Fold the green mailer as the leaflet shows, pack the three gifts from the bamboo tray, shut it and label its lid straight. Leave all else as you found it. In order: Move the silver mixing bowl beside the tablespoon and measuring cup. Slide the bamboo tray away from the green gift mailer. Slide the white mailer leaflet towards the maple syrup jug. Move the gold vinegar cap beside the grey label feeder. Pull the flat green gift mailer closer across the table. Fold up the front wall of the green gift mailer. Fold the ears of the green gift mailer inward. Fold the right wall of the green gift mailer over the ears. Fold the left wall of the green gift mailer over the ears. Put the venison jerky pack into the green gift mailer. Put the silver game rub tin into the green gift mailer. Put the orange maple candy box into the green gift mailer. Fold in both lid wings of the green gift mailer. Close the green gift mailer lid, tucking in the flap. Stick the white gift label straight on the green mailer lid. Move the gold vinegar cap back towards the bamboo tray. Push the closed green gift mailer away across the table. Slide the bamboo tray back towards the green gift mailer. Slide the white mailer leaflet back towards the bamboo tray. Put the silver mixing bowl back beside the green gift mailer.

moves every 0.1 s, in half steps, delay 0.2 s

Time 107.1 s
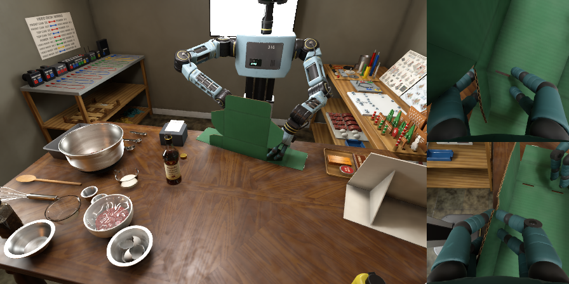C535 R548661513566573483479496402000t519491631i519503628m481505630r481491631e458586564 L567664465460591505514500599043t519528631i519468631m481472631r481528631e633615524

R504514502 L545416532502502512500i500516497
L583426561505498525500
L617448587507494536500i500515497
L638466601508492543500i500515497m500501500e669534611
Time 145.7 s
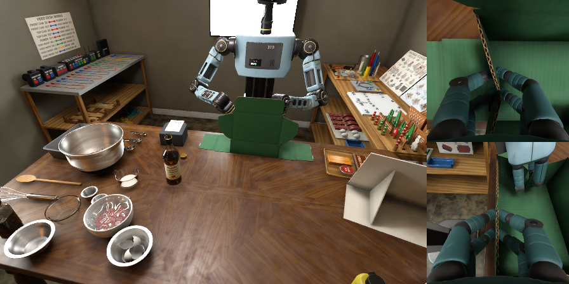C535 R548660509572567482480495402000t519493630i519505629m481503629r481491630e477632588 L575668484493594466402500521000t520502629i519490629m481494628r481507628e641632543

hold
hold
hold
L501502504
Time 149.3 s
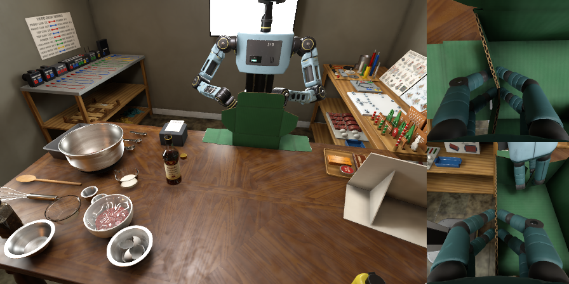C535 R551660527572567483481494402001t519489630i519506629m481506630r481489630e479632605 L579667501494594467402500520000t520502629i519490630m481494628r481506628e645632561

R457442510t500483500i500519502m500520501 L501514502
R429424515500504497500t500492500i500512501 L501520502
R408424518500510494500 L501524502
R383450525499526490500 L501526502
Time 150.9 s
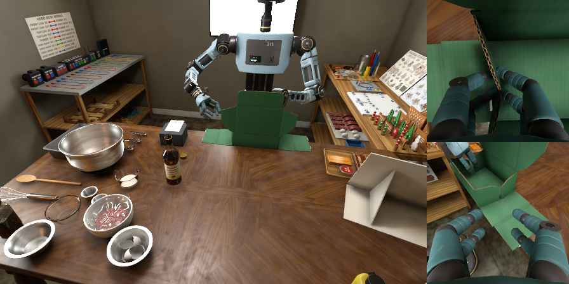C535 R499651537561553441431500428046t519469631i519530631m481531631r481469631e468619645 L578668502493594466402500520000t520503629i519491629m481494628r481506628e644633561

R463542518494512492500
R430582535486528486500
R424622546484548487500
R444648545489568491500
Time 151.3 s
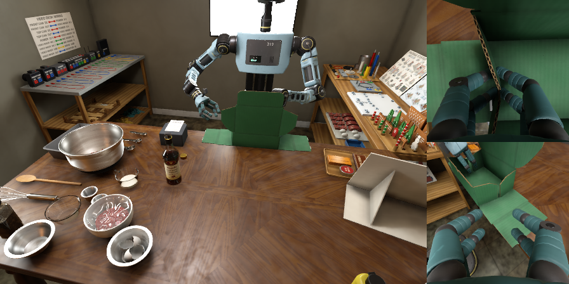C535 R495655539560549437427500431046t519469631i519530631m481531631r481469631e472621649 L578668502493594466402500520000t520503629i519491629m481494628r481506628e644633561

R485656526502588496500
R520646502510604497500e647546541
R544604465511610488500e694562501
R548554439506604482500e744568454
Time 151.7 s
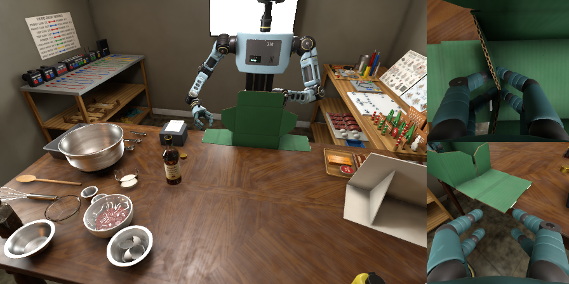C535 R488675543538544419409502458046t519469631i519531631m481531631r481469631e486627656 L578668502493594466402500520000t520503629i519491629m481494628r481506628e644633561

R534492440504574486500e717550441
R514448457509536495500e648528449
R498420470514500504500
R495408473519472510500
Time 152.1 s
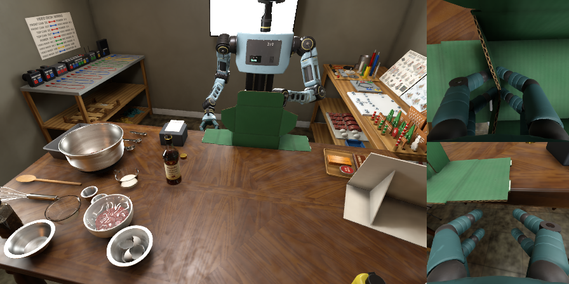C535 R493683536500547412401510505046t519469631i519531631m481531631r481469631e516637655 L578668502493594466402500520000t520503629i519491629m481494628r481507628e644633561

R499406467520456514500
R509402458521444516500
R522406458521440516500
R536408459520436514500t500500501 L504530502
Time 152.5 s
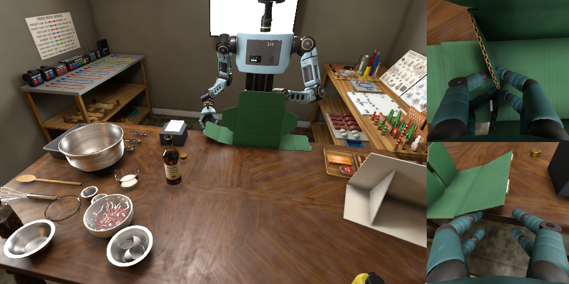C535 R493671533508555417400505494046t518469631i519530631m481531631r481469631e520639650 L578668502493594465402500520000t521502628i519490629m481494628r481506628e644633561

R550416460519440510500
R562426461518442509500
R570436462516446507500t501499500
R577444464514450507500
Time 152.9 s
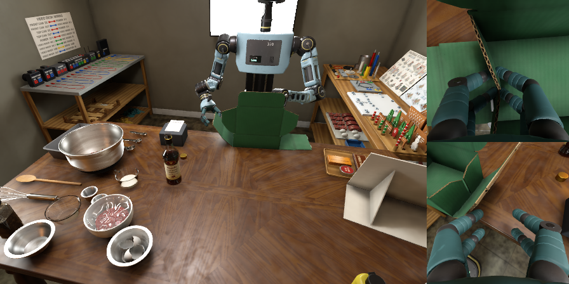C535 R498657527528564428407500463045t518469631i519531631m481531631r481469631e502641640 L578668502493594466402500520000t520502628i519490629m481494628r481506628e645633561

R581450463511458507500
R584456463511470507500t500499500
R579458460510494505500
R572458458508520504500
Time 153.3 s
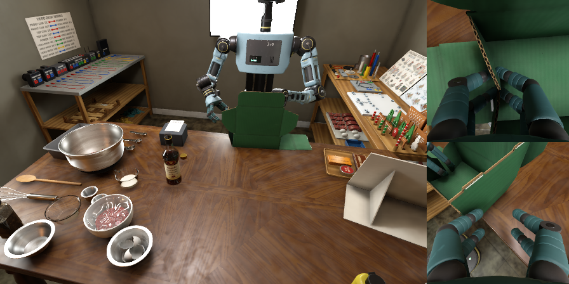C535 R510649523542570442419500442045t519470631i519531631m481531631r481469631e492641626 L578668502494594466402501520000t520502628i519490629m481494628r481506628e644633561

R566456455505540503500
R562458453504554502500t500498500
R557470450504564502500t500497500
R550490448504570502500
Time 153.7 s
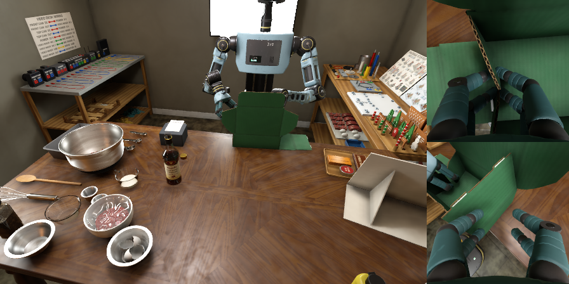C535 R520643517535574442414500449044t519470631i519531631m481531631r481469631e494641614 L578668502494594466402501520000t520502628i519490629m481494628r481506628e644633561

R544512450504574502500
R537532453504574502500t500499500r500494501
R527548461503570500500t500501500r500492502
R517562470501560502500r500491502
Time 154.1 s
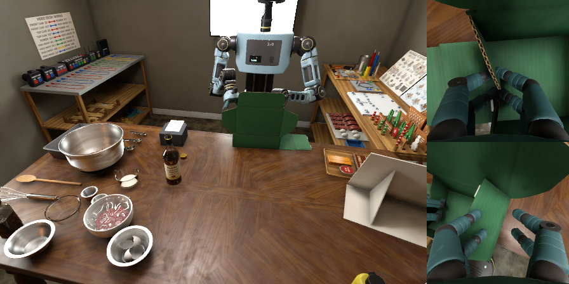C535 R527641509512576436402500482047t519467631i519531631m481531631r481475630e504642606 L578668502494594466402501520000t520502628i519490629m481494628r481506628e644633561

R503570482501542502500r500491502
R489574491t500501500
R480574498r500494501
R477572501r500497500
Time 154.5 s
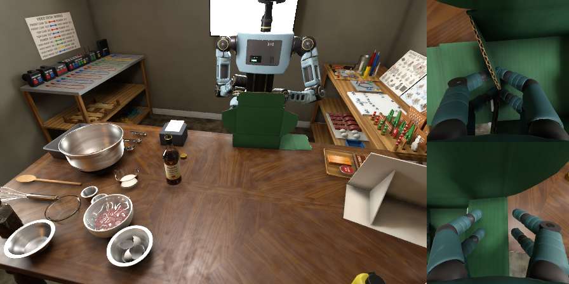C535 R529649505493577436401500512046t519468631i519531631m481531631r481468631e514643604 L578668502493594466402500520000t520502628i519490629m481494628r481506628e644633561

R489568499
R503562497r500502500
R510546497r500504500
Rr500505499
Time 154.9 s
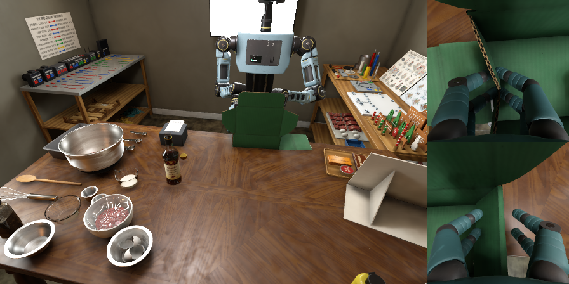C535 R527660505491577437401500515046t519469631i519531631m481531631r481462632e514644608 L578668502493594466402500520000t520502628i519490629m481494628r481506628e644633561

Rr500506499
Rr500506499
Rr500506500
Rr500506500
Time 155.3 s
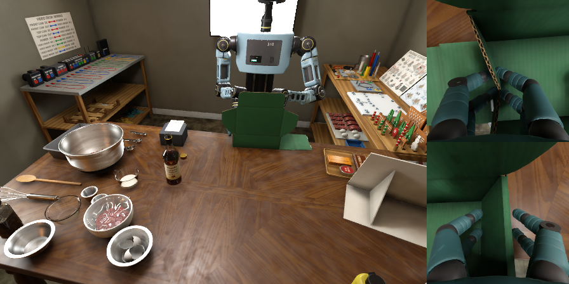C535 R528664505490577437401500515046t519469631i519531631m481531631r481466631e515644610 L578668502493594466402500520000t520502628i519490629m481494628r481506628e644633561

hold
Rr500505499
hold
Rt500505500i500495500m500495500r500502500
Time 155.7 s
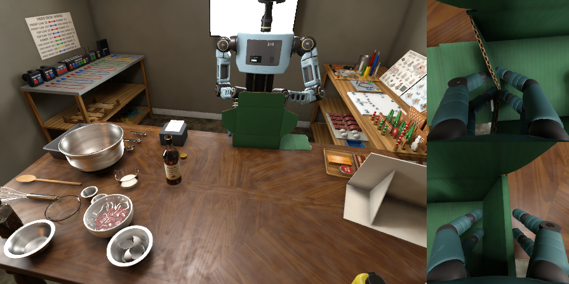C535 R528664505490577437401500515046t519469631i519531631m481531631r481468631e515644610 L578668502493594466402500520000t520502628i519490629m481494628r481506628e644633561

R496500498r500501500
R493500498500498500500t500505500i500495500m500495500r500499500e487500500
R492500496t500505500i500495500m500495500
R492502496500496500500t500505500i500495500m500495500
R492502496t500505500i500495500m500495500r500501500
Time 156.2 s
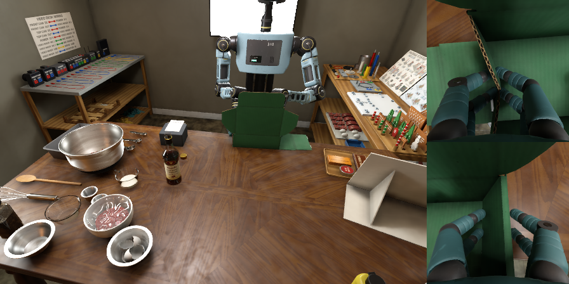C535 R527664505491577437401500514036t519474631i519526631m481527631r481466631e514644610 L578668502493594466402500520000t520502628i519490629m481494628r481506628e644633561

R489500496500496500500t500505500i500495500m500495500r500501500
R489500496t500500499i500495500m500495500
R489500496500496500500t500499500i500495500m500495500
R490500498i500495500m500495500
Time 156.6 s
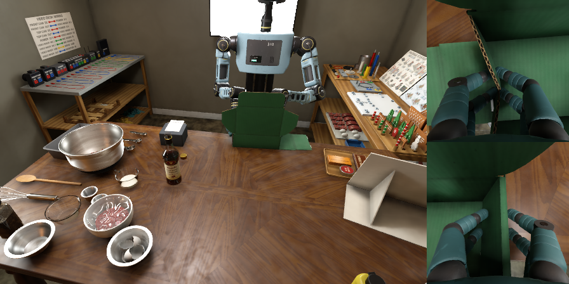C535 R526664505492577436401500512026t519478632i519520631m481521631r481465631e512644610 L578668502493594466402500520000t520502628i519490629m481494628r481506628e644633561

R490502498i500495500m500495500r500501500
R493502498500498500500i500495500m500495500r500501500
Ri500495500m500495500
Ri500495500m500495500
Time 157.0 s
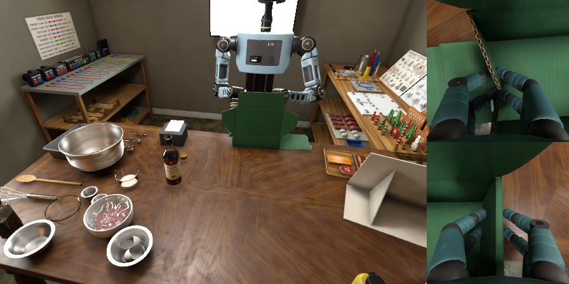C535 R525664505493577436401500511023t519475632i519515631m481515631r481464631e511644610 L578668502493594466402500520000t520502628i519490629m481494628r481506628e644633561

Ri500495500m500495500
Ri500499500m500495500
Rm500495500
Rt500512497i500486494m500487494r500515498
Rt500521492i500472484m500475484r500531491
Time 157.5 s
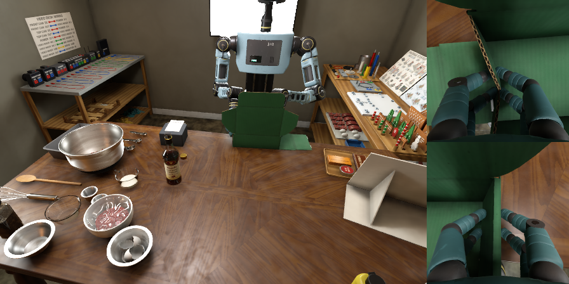C535 R524664505493577436401500510020t519475632i519511631m481510631r481464631e511644610 L578668502493594466402500520000t520502628i519490629m481494628r481506628e644633561

Rt500528487i500464474m500466474r500541484
Rt500521490i500469477r500530487
Ri500472479m500472479r500521490
hold
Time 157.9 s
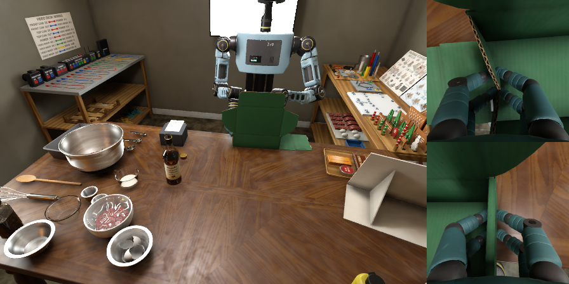C535 R523664505493577436401500511003t519484629i519503628m481503628r481483628e510644610 L578668502494594466402501520000t520502628i519490629m481493628r481506628e644633561

Rt500517492i500475482m500475482r500518492
R507506499t500514495i500478486m500479486r500513495
R507512499t500511495i500481488m500481488r500510496
R507516499t500510496i500483490m500483490r500508497
R509516498t500509497i500485491m500485491r500507498
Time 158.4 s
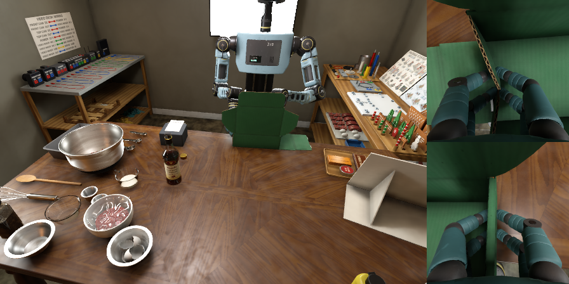C535 R523664505493577436401500511003t519484629i519503629m481503628r481483628e510644610 L578668502494594466402501520000t520502628i519490629m481493628r481506628e644633561

R509520498t500508497i500486492m500486492r500506498
Ri500487493m500487493r500505499
Rt500507497m500488493
R507520496m500487493r500504499
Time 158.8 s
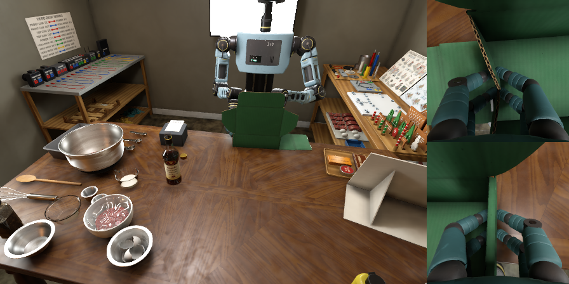C535 R523665505493576435401500511004t519483629i519503628m481503628r481483628e511644611 L578668502494594466402501520000t520502628i519490629m481493628r481506628e644633561

Rt500507498
Rm500488493r500504499
hold
hold
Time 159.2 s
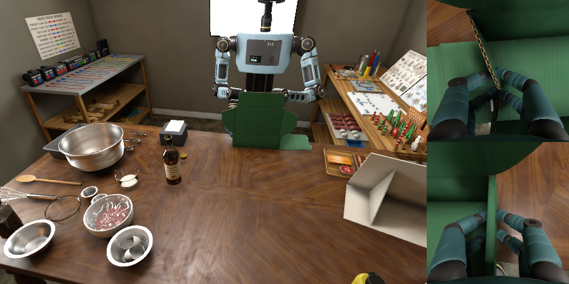C535 R523665505493576435401500511004t519483629i519503628m481503628r481482628e510644611 L578668502494594466402501520000t520502628i519490629m481493628r481506628e644633561

Rt500510496i500484490m500484491r500508497
R509518498t500518492i500474481m500475482r500520491
R509522498t500519491i500472479m500473480r500522489
R509522498m500473480
R509524498
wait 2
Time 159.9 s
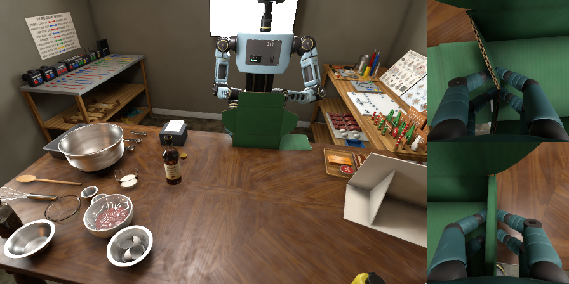C535 R523665504493576435401500511003t519484628i519503628m481502627r481483628e510644611 L578668502494594466402501520000t520502628i519490629m481493628r481506628e644633561

hold
R509524498t499515494i500477484m500477485r500516493
Rt499512495i500480487m500481488r500512495
R509526498t499510496i500483489m500483490r500509497
Rt500509497i500484491m500485492r500507498
Rt500508498i500486492m500487493r500505499
R509526498i500487493m500488494r500504499
Rt499507498i500488494r500504499
Rm500489494r500503499
